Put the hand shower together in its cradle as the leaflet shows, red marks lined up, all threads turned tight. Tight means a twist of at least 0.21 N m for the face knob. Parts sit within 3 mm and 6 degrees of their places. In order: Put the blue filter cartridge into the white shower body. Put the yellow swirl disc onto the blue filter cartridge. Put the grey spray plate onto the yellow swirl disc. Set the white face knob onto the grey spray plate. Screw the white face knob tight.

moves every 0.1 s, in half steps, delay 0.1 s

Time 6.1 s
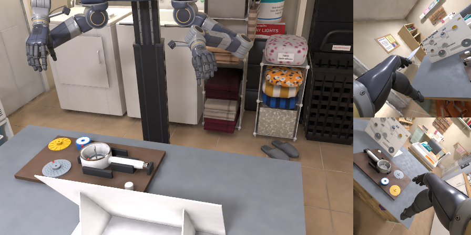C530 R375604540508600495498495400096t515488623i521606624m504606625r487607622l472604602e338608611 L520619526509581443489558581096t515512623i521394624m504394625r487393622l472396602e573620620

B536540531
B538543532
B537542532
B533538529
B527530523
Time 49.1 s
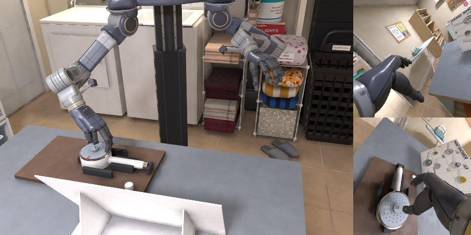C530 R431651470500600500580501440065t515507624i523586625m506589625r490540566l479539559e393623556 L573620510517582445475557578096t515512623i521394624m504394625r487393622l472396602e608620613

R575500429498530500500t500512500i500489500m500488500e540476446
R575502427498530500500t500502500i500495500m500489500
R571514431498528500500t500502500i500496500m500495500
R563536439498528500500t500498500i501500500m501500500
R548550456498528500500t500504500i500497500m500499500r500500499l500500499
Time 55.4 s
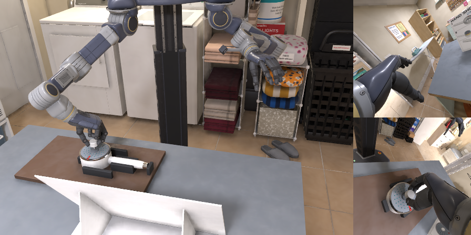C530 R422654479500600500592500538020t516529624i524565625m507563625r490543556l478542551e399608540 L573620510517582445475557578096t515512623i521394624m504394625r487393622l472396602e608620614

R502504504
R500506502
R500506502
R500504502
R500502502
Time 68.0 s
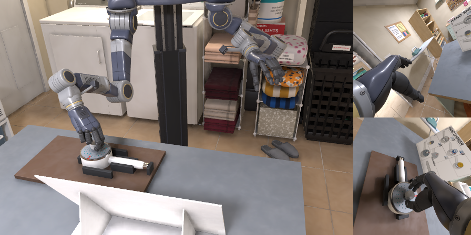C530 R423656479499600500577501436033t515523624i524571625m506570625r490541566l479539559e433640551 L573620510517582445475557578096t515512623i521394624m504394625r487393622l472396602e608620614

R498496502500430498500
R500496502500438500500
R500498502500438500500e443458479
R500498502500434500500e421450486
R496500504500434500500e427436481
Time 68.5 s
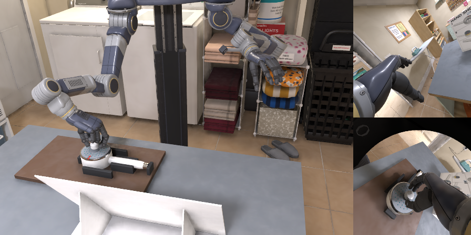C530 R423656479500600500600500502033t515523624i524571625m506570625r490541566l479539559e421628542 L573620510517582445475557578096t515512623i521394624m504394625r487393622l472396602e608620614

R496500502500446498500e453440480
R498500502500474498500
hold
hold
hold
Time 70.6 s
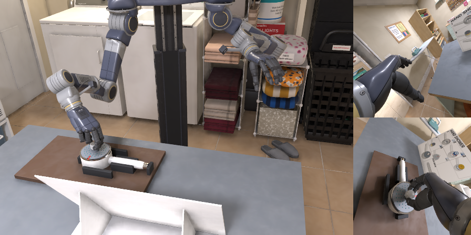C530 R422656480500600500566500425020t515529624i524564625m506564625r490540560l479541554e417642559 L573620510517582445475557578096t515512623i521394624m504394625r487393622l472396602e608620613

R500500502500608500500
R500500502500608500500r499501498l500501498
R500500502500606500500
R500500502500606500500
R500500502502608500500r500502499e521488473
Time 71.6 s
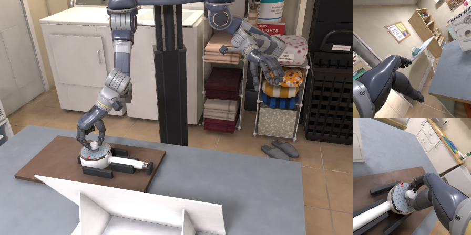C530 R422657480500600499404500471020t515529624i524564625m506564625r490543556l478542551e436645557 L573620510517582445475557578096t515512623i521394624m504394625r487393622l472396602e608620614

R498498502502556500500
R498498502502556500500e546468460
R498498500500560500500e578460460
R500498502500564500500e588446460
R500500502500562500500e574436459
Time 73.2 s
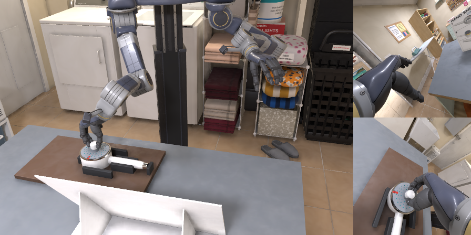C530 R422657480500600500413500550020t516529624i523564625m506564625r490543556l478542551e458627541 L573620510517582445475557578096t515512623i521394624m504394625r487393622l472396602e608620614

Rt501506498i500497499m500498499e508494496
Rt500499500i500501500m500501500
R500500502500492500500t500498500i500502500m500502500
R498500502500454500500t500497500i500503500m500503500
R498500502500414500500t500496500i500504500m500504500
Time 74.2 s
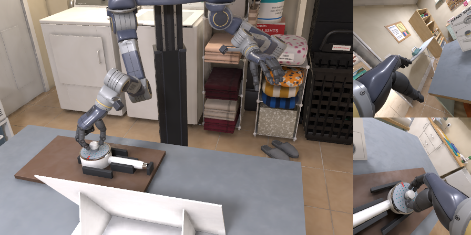C530 R422657480500600500413500450031t515523624i524570625m506570625r490541558l479540553e455644559 L573620510517582445475557578096t515512623i521394624m504394625r487393622l472396602e608620614

R498500502500392500500l500500503
R498500502500392498500r500500502l500501503
R498500502500394498500r500500502
R498498502500394498500r500500502l500500502
R498500500500394498500r500500502
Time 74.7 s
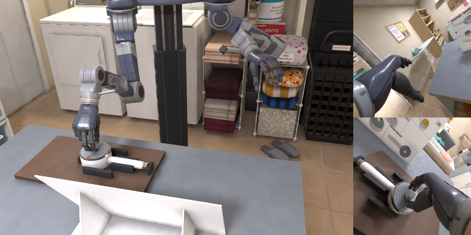C530 R422657480499600501496501400032t515523624i524570625m507571625r490540563l478540558e446649565 L573620510517582445475557578096t515512623i521394624m504394625r487393622l472396602e608620614

R498500500500392498500r500500502
R498498502500392498500r500500502l501500501
R498498502500392498500
R498498502502396498500
R496498502502414498500
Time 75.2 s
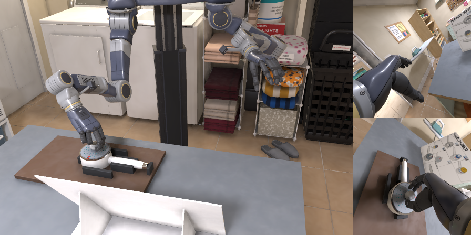C530 R422657480499600500583500444032t515523624i524570625m507571625r490540566l479539559e433641552 L573620510517582445475557578096t515512623i521394624m504394625r487393622l472396602e608620614

R498498502500432498500
R500496502500440500500
R500496502500438500500e447458478
R502498502500434500500e425452485
R498500504500434500500e429440483
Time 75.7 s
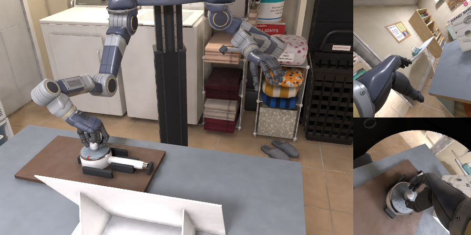C530 R423656479500600500600500507032t515523624i524570625m507571625r490540566l479539559e421629542 L573620510517582445475557578096t515512623i521394624m504394625r487393622l472396602e608620614

R496500504500444498500e451438480
R496500502500472498500
hold
hold
R502498502500500500500
hold
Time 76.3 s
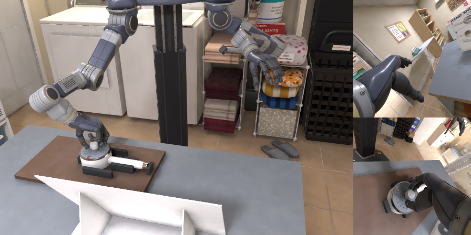C530 R422657480500600500593500538032t515523624i524570625m507571625r490540566l479539559e411618539 L573620510517582445475557578096t515512623i521394624m504394625r487393622l472396602e608620614

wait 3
R500498504
hold
R500498502
hold
hold
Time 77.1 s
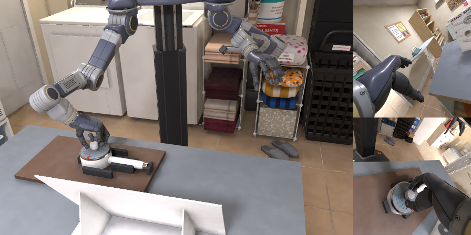C530 R422657480500600501593500538032t515523624i524570625m507571625r490540566l479539559e411618539 L573620510517582445475557578096t515512623i521394624m504394625r487393622l472396602e608620614

Rt500502500i500499500m500498500
Rt500504500i500496500m500496500
hold
Rt500504500i500496500m500496500
R500498504500502500500t500501500i500496500m500496500
Rt500499500i500496500m500496500
Ri500496500m500496500
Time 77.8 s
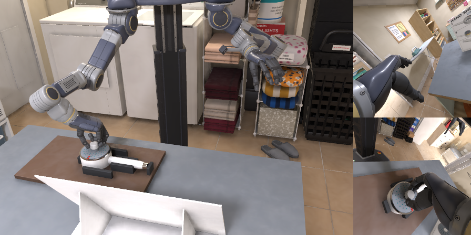C530 R422656480500600501593500537024t515526624i524566625m506565625r490540566l479539559e411618539 L573620510517582445475557578096t515512623i521394624m504394625r487393622l472396602e608620614

R500498502500508500500t500501500i499500500m500501500
R500500502498546500500t500508499i499498499m500498499r500500499l500500499
R500500502498586500500t501515497i499495499m499495498r500500497l500500497
R498500504500604500500t502516496i499493498m499494498
R500500504500608500500t503517495i499492497m499493497r500500497e517578569
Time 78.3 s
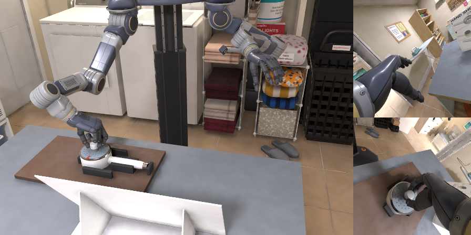C530 R422657479500600500600500504022t514527624i523564625m506563625r490540565l479540558e411627545 L573620510517582445475557578096t515512623i521394624m504394625r487393622l472396602e608620614

R502500502500610500500m500493497r500500497l501501498
R502500502500610500500t504517495i499490497m500492497l501501498
R502498504500610500500r500500497l501501498
R502498504500610500500t505516496r500500497l500500498
R502500502500610500500
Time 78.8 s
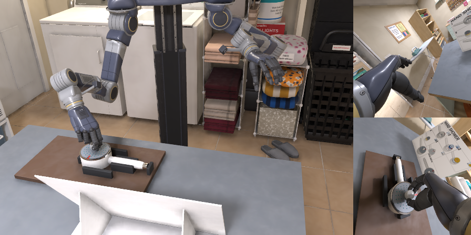C530 R422657480500600500555500416020t513529624i524564625m506563625r490540560l479541555e419645563 L573620510517582445475557578096t515512623i521394624m504394625r487393622l472396602e608620613

R502500502500610500500r500501497l500500498
R504500502500610502500
R504500502500610502500
R504500500500610502500r499501499l500501499
R502500500502610502500
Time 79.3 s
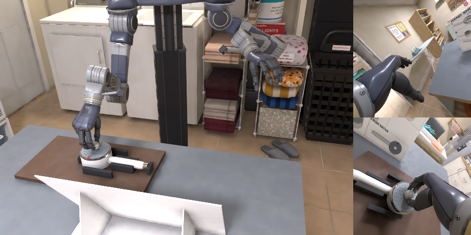C530 R422657480501600500455500411019t514529624i524564625m506562624r491541557l479541552e430650568 L573620510517582445475557578096t515512623i521394624m504394625r487393622l472396602e608620613

R502500500502610502500
R502500500502606502500r500502499
R502498500502588502500
R500498500502570502500
R498498500500560500500e542464458
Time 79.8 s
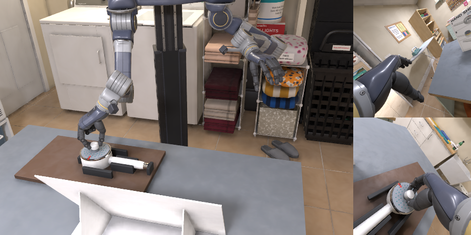C530 R422657480500600499401500486019t514528624i524564625m506562624r490543556l478542551e439642553 L573620510517582445475557578096t515512623i521394624m504394625r487393622l472396602e608620613

R500498502500550500500t505516495m500494498e563466467
R502500502502528500500
Rt505517495
Rt504513496i498491497m500495498l500500499
Rt503512497i498492498m500496499
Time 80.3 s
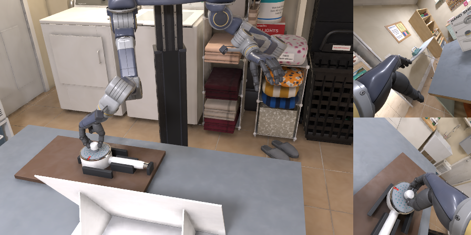C530 R423657480500600500402500522019t515528624i524564625m506562625r490543556l478542551e448636546 L573620510517582445475557578096t515512623i521394624m504394625r487393622l472396602e608620614

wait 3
R498500500
hold
hold
Rt502509498i499495499m500497499
Rt500502500i500499500m500499500
Rt500499500i500501500m500501500
R498500502500492500500t500498500i500502500m500503500
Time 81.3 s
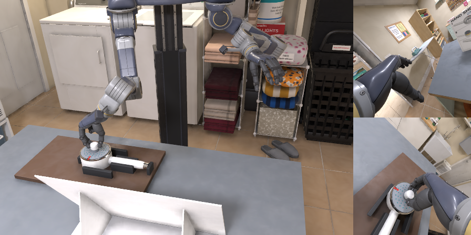C530 R422657480500600500402500522022t515527624i524565626m506562625r490543556l478542550e448636546 L573620510517582445475557578096t515512623i521394624m504394625r487393622l472396602e608620614

R498500502500452500500t501497500i500504500m500504500
R498500502500412500500t501495500i500506500m500507500r500499501l500500501
R498500504500394500500r500498504l501497503
R498500504500390500500t500499500i500502500l500499504
R498500502500390500500r500498506l501498504
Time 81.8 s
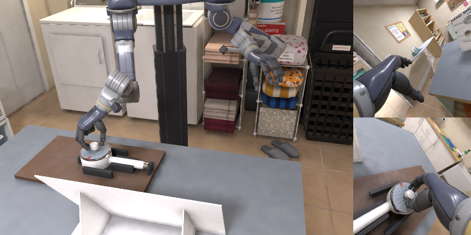C530 R422657479500600500410500457034t515522624i524571626m506570625r490542558l478540552e443644557 L573620510517582445475557578096t515512623i521394624m504394625r487393622l472396602e608620614

R498500502500390500500r500500504l501500505
R500498502500390498500r500500503
R500498502500390498500r500500502l500500504
R498500500498390498500r500500502l500500502
R496500500498390498500r500500502
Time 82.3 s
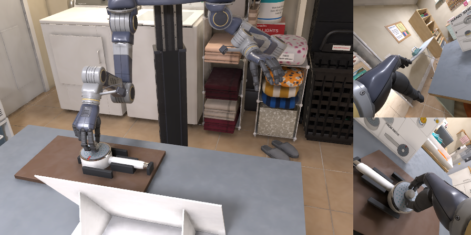C530 R423657480499600501491501400033t515523624i524570626m506570625r490541563l479539559e435650567 L573620510517582445475557578096t515512623i521394624m504394625r487393622l472396602e608620614

R496498502500390498500r500500502
R498498502500390498500
R500498502502390498500r500499501
R500498502502390498500
R498498502500390498500
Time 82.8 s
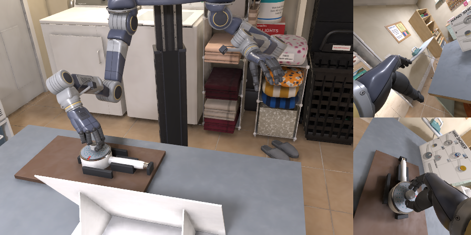C530 R422657479499600500581501442033t515523624i524570626m506571625r490540566l479539559e424642556 L573620510517582445475557578096t515512623i521394624m504394625r487393622l472396602e608620614

R498498502500392498500
R498496502500404500500
R502496502500416500500e474426451
R502498502500430500500e468432465
R496498504500462500500
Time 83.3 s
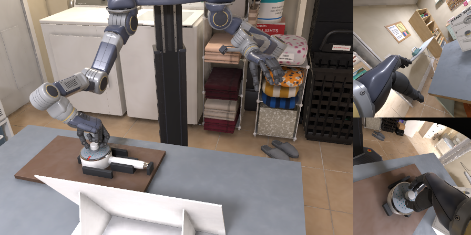C530 R423657479500600501596500529033t515523624i524570626m506571625r490540566l479539559e414623541 L573620510517582445475557578096t515512623i521394624m504394625r487393622l472396602e608620614

hold
hold
hold
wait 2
R502500502
hold
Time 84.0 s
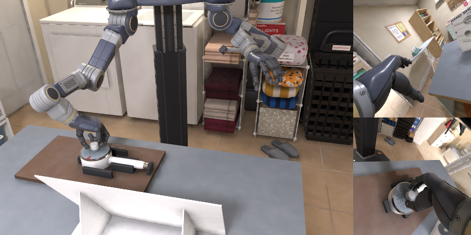C530 R422657480500600500592500538033t515523624i524570626m506571625r490540566l479539559e411618538 L573620510517582445475557578096t515512623i521394624m504394625r487393622l472396602e608620613

R502498502
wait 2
Rt500502500i500497500m500499500
Rt500505500i500494500m500495500
Rt500505500i500494500
Rt500505500i500494500m500495500
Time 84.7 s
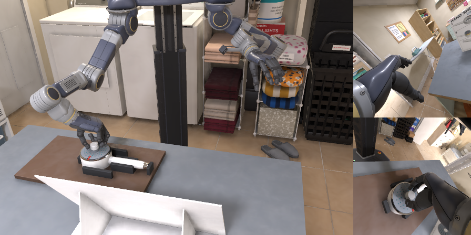C530 R422657479500600500593500538027t515525624i524567626m506568625r490540566l479539559e411618538 L573620510517582445475557578096t515512623i521394624m504394625r487393622l472396602e608620613

R500498502500502500500t499500500i500494500m500495500
Rt500499500i500494500m500495500
Rt500505499i500497499m500499499
R498500502500508500500t501513497i499496498m500497498r500500498l500500498
R498500502498546500500t502520494i498494497m500495497r500500497
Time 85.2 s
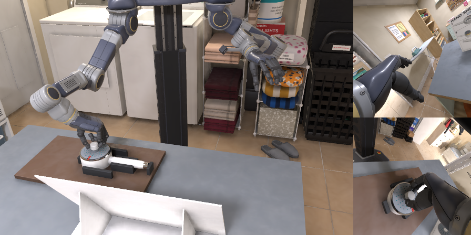C530 R423657480500600501593500537022t515526625i524562626m506564625r490540566l479539559e411619538 L573620510517582445475557578096t515512623i521394624m504394625r487393622l472396602e608620613

R500500502498586500500t502519494i498492497m500493497l501500497
R500500504500604500500t502518495i498490497m500492497r500500497e505580570
R500498502500608498500t502517495m500491497r500500497l501501498
R500498502500610500500l501501498
R500500502500610500500r500500497l500500498
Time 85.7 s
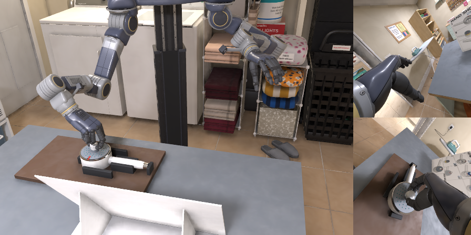C530 R422657480500600500589500455020t515529624i524563626m506565625r490540561l479540555e413635553 L573620510517582445475557578096t515512623i521394624m504394625r487393622l472396602e608620614

R500500502500610500500l500500498
R500500502500610500500
R500500502500610500500r500501498l500501498
R500500502500610500500
R500500502500610500500
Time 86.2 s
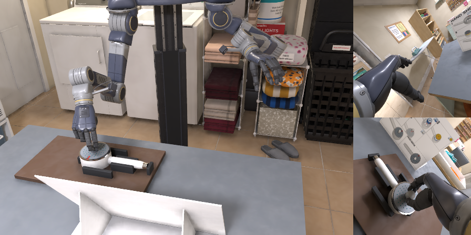C530 R422657479501600500506500400020t515529624i524562626m506565625r490540558l479540553e425649568 L573620510517582445475557578096t515512623i521394624m504394625r487393622l472396602e608620614

R500500504502610502500r499501498l500501499
R500500504502610502500
R500500500500610500500
R500500502500610500500r500502499
R500500502502608500500
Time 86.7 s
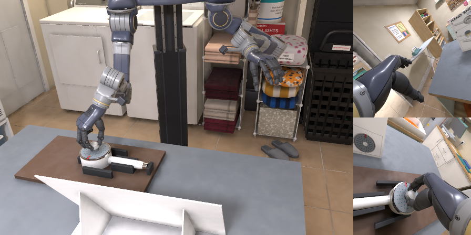C530 R422657479501600499417500444020t515529624i524562626m506565625r490541556l478542551e434648563 L573620510517582445475557578096t515512623i521394624m504394625r487393622l472396602e608620613

R500500502502590500500
R500498504502570500500
R498498504500560500500e538466458
R500500504500550500500e557468467
R502500504502528500500
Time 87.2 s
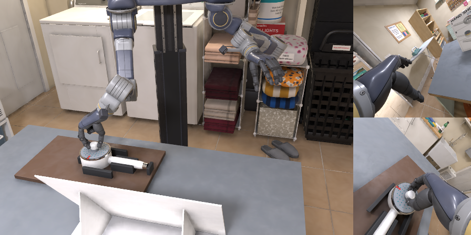C530 R422657479500600499401500515020t515529624i524562626m506565625r490543556l478542551e443638548 L573620510517582445475557578096t515512623i521394624m504394625r487393622l472396602e608620614

hold
hold
Rt502515496i499491497m500492497
Rt501507499i499496499m500496499
Rt500499500i500501500m500501500
R500500502500488498500t500498500i499502500m500502500
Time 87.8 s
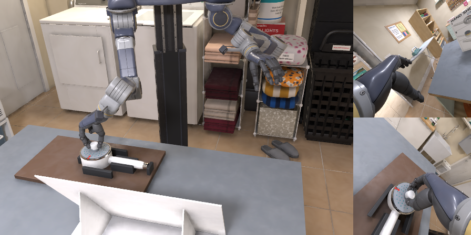C530 R422657480499600500403499523021t516528624i524563626m507565625r490543556l478542551e448636546 L573620510517582445475557578096t515512623i521394624m504394625r487393622l472396602e608620614

R500500502500450498500t500497500i500503500m500503500
R498500502500412500500t500496500i500503500m500504500
R498500502500394500500t499496500i500507500m500505500r500499502l500499502
R498498502500390500500t499498500i500505500m500503500r500498506l500499503
R498498502500390500500r500499504l501497504
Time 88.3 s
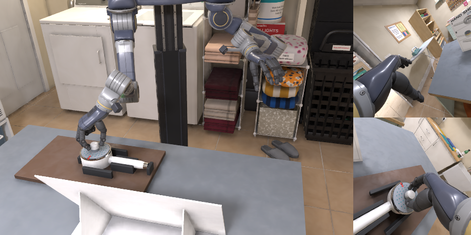C530 R423657480500600500409500458032t516523624i524569626m506570625r490542557l478541552e443644557 L573620510517582445475557578096t515512623i521394624m504394625r487393622l472396602e608620614

R498500502500390500500r500497504l501499505
R500500502498390498500r500498504l500500503
R500498502498390498500l500500503
R498498500500390498500
R496498500500390498500r500500502
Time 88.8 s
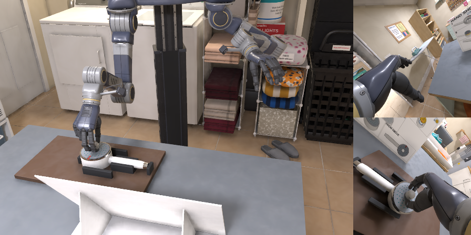C530 R423657480499600501491500400033t515523624i524571626m506571625r490539564l478539558e435650568 L573620510517582445475557578096t515512623i521394624m504394625r487393622l472396602e608620614

R498498500498390498500r500501501l500500501
R498498500500390498500r500501501
R498498502500390498500r500501501
R498498502500388498500
R498498502500388498500
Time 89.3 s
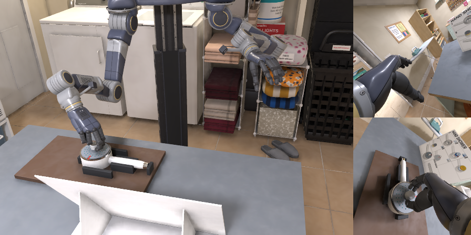C530 R423657480499600500581500442033t515523624i524571626m506571625r490540566l478539559e423642557 L573620510517582445475557578096t515512623i521394624m504394625r487393622l472396602e608620614

R498496502500392498500
R500496502500404500500
R502496502500416500500e476426449
R500498502500432500500e468432463
R496498504500462500500
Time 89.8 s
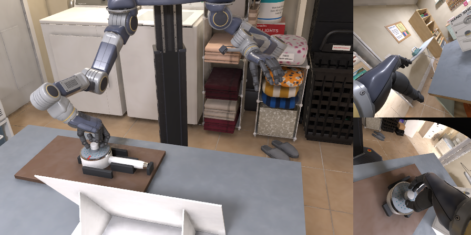C530 R423657479500600500596500529033t515523624i524571626m506571625r490540566l478539559e414623541 L573620510517582445475557578096t515512623i521394624m504394625r487393622l472396602e608620614

hold
hold
hold
Rt500505500i500493500m500495500
hold
R500500502500502500500t500505500i500493500m500495500
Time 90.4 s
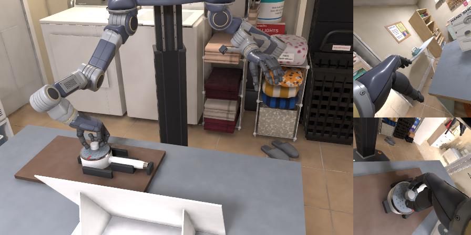C530 R422657480500600500592500538031t515524624i524570626m506570625r490540566l478539559e411618539 L573620510517582445475557578096t515512623i521394624m504394625r487393622l472396602e608620614

Rt500504500i500493499m500495500
Rt500499500i499498499m500495500
Rt500501499i499497499m500499499
Rt501509498i499495499m500497498r500500499
R500498502500510500500t501516496i499492498m499495497r500500497l501500497
R500498502500546500500t502519495i499490497m499493497
